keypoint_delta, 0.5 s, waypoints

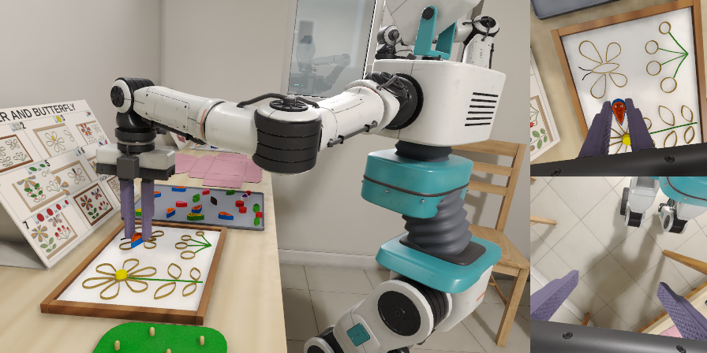R 386 96 1170, 0 100 0, -76 0 -66, 128. L -220 310 600, 0 100 1, 100 0 -7, 22. Base. Camera 370, 3 28 96, 100 -9 0

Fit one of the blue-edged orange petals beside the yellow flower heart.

R500500501501500499501500499 L499512466495501499504501494
